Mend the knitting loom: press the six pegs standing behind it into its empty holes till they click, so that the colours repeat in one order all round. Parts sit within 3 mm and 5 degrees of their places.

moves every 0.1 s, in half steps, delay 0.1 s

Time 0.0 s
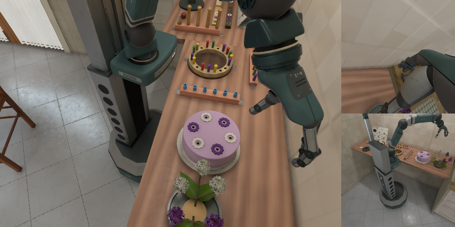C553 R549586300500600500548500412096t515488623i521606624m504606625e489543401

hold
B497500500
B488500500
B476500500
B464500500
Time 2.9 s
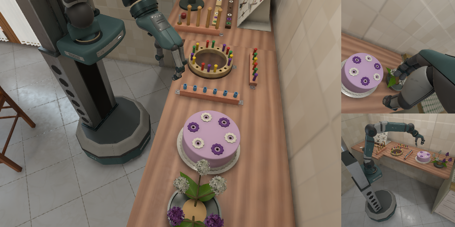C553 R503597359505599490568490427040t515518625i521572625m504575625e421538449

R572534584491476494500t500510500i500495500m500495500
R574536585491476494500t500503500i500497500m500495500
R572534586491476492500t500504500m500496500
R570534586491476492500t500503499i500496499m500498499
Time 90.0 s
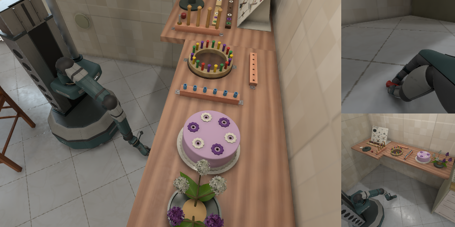C553 R463883436562576520531500405000t516536624i516557626m506544569e403760462

Rm500500497
hold
Rm500500497
R499506504497496504500i502489496m500500497
R499506504493492507500t500508498m500501498
R499504504486486510500t500507498i501490497
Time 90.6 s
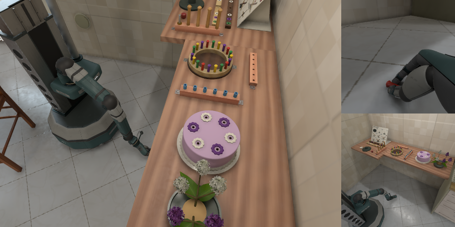C553 R463884436561577520531499405000t516536624i516557626m506544564e403759462

R501502504481480513500t499506498
R504502503477478516500i501490497
R502502502475476516500
R501502504474474518500t497506498
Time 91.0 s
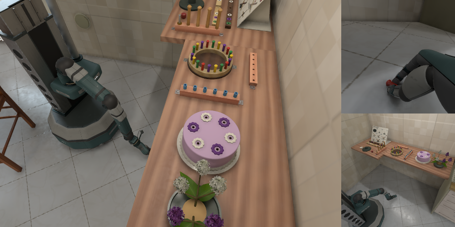C553 R463883437551585515545489411000t518536624i516557626m506545563e404758462

R501502504474474518500i501491497
R501502504475476516500
R501504504475476516500t495506498m500500501
R501504504474474518500
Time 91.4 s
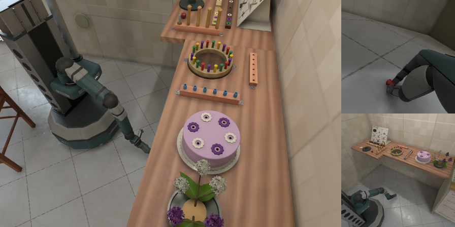C553 R463883437539592507561480424000t519536624i516557626m506545563e406756463

R501504504474474518500t494506498
R499504504475474516500
R499504504475476516500
R499504504475474516500
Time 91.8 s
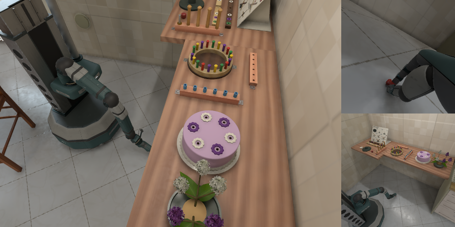C553 R464883437528596496576475440000t518537624i516557626m506545564e407754464

R501504506475474516500
R501504506475474516500
R499504506475474516500
R499506504475474516500
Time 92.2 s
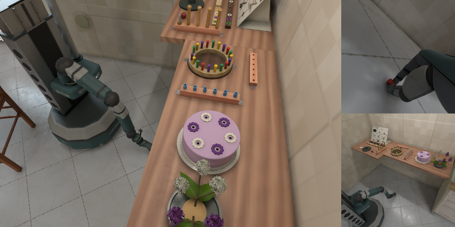C553 R464883437520596483588475460000t517537623i516558626m506545564e408753465

R499506504475474516500
R499506506475474516500
R497506506475474514500
R497506506475474514500
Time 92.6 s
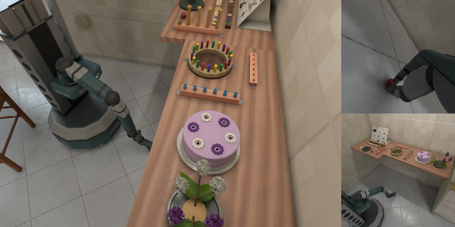C553 R464883438515594469596479481000t516538623i516558626m506545564e409753466

R497506506475474516500
R497506506475474516500
R497506506475474514500
R497506506475474514500
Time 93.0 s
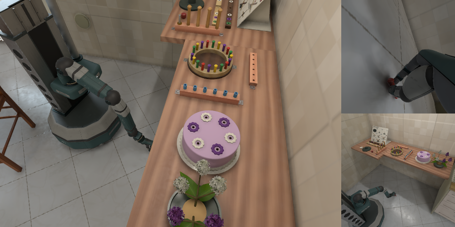C553 R464883438513588455599487502000t515537623i516558626m506545564e409753467

R497506506475474514500
R497506506477476512500
R497504506482482511500
R497500504488488508500
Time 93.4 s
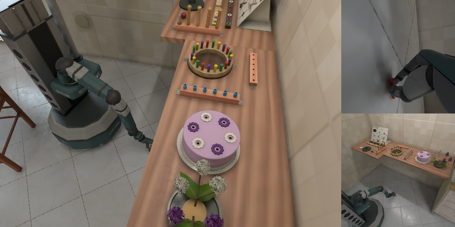C553 R464883438514581444598496519000t514537623i516558626m506545564e410754468

R497490504
R497474504t501504499
R500452502t503502500i501496499
R502426502504504499500m500499501
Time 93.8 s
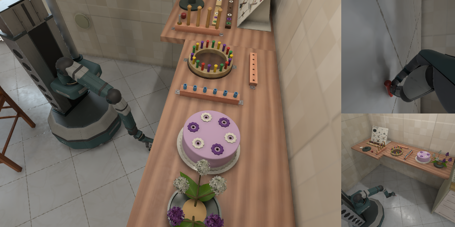C553 R464879438515579440597500524000t513539623i517551624m506545564e412747468

R502404502511510494500t502502500m500499502
R502412502514512492500t501502501i500500501m500499510
R500454500
Rt501503501i500499500
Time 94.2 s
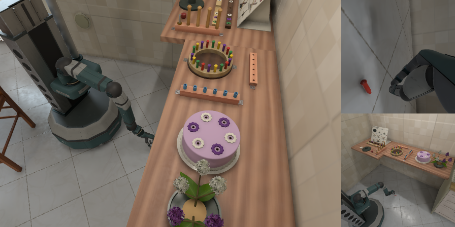C553 R464862439515582445598495518000t514539624i517552626m507543570e416731466

Rt501501500i500498499
R500500500t501504498i500494498m500500499
R500504500498498500500t501502499i500497499m500500499
R500512500496496499500t501495500i499506501m499500500
